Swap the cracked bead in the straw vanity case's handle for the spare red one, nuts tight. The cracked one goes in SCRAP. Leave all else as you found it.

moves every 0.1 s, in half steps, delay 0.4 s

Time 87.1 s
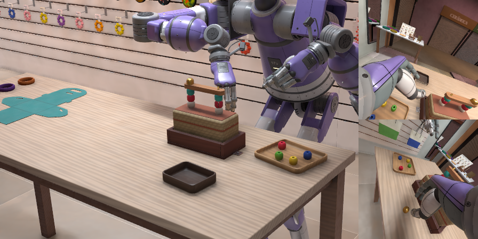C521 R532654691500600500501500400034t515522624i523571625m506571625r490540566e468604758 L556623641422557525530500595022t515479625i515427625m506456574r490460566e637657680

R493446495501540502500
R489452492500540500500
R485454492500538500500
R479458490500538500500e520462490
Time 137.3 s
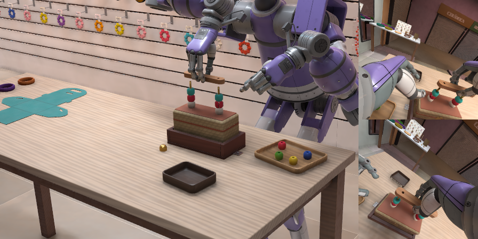C521 R512623667500600500436500423018t515531623i523564625m506564625r490543556e482578747 L537630652423558529535500594022t515479625i515427625m506456574r490460566e626661680

R434496555e453500568
R424498562
R419498567
R419500567500500500500
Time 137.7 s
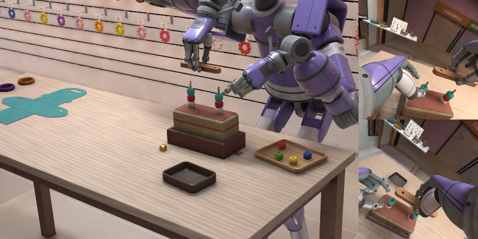C521 R507617671500600500436500423018t515531623i523564625m506564625r490543556e478577754 L529632656424558530537500593022t515479625i515427625m506456574r490460566e622662680

R424500562
R427498561e472516579
R442498549e483508564
R461498533
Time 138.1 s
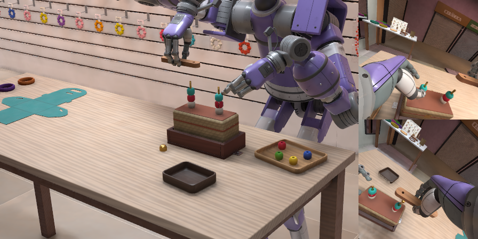C521 R491617685500600500436500423018t515531623i523564625m506564625r490543556e468579771 L529632657424557530537500593022t515479625i515427625m506456574r490460566e622662680

R479500517
hold
hold
R500500500
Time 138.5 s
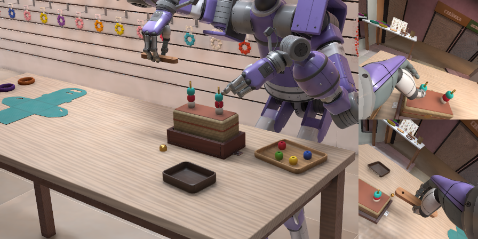C521 R477616696500600500436500423018t515531623i523564625m506564625r490543556e463582785 L529632657424557530537500593022t515479625i515427625m506456574r490460566e622662680

L498502501
L487514506
L478528511t500498500i500502500
L474530511t500494499i500504499r500500499
L478524509t500498500i500502500r500501500
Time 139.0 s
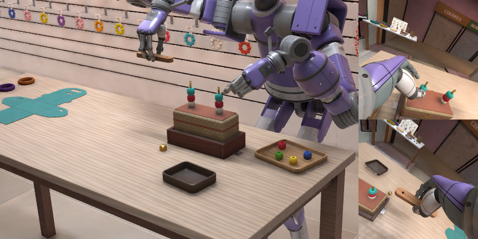C521 R476616698500600500436500423018t515531623i523564625m506564625r490543556e463583786 L529632656424558530537500593022t515479625i515427625m506456574r490460566e622662680

L487514506r500500501
Lr500500501
L500500500t500501500
Lt500497500i500502500
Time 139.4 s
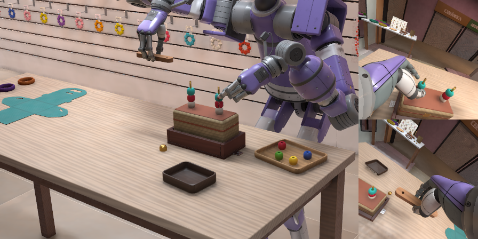C521 R476616698500600500436500423018t515531623i523564625m506564625r490543556e463583786 L525637658424557531537500593017t515475624i515430625m506456574r490460566e620665683

Lt500491500i500508500
Lt500489500i500512500
Lt500496499i500504499r500500499
Lt501493498i501506498m500500498r500500497
Lt501489496i502510496m500500497
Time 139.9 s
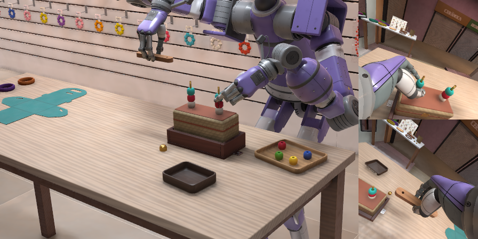C521 R476616698500600500436500423018t515531623i523564625m506564625r490543556e463583786 L524638659424558530537500593016t515475625i515430625m506456574r490460567e620666683

Lm500500497r500500497
Ri498490497m500492497 Li501510497m500500497r500500497
Lm500500497r500500497
Lm500500497r500500497
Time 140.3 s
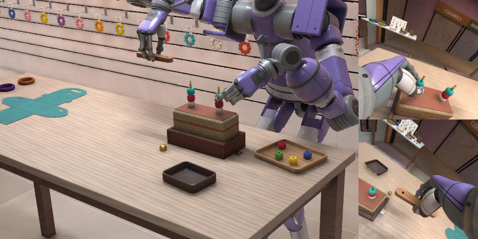C521 R476616698500600500436500423018t515531623i523564625m506564625r490543556e463583786 L524638659424558530537500593008t515469624i515436625m506456574r490460565e620666683

Lm500500497r500499497
hold
Lm500500497r500499497
L500496500
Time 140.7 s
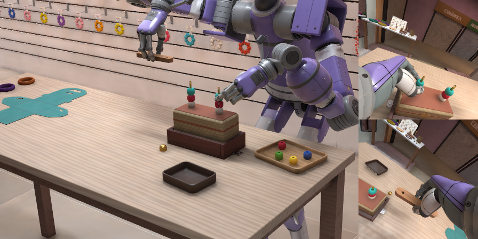C521 R476616698500600500436500423018t515531623i523564625m506564625r490543556e463583786 L524638659424558530537500593007t515469624i515437625m506456568r490460560e620666683

L500478500m500500497r500499498
L500460500
L500448500
L500444500m500499499r500499500
L501446493
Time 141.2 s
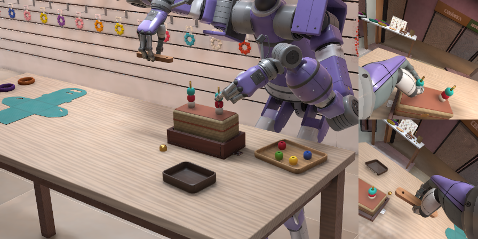C521 R476616698500600500436500423018t515531623i523564625m506564625r490543556e463583786 L524636659424557530537500593007t515469624i515437625m507456564r490458556e619665682

L503456483
L508492458499498498500
L512534438
L513560427499496498500
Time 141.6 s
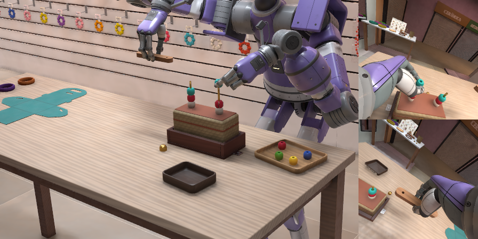C521 R476616698500600500436500423018t515531623i523564625m506564625r490543556e463583786 L524625658424558530537500593007t515469624i515437625m507455563r490457556e614659675

L513572427498496496500
L513580436496496497500
L510590448498496496500
L507598461498494496500
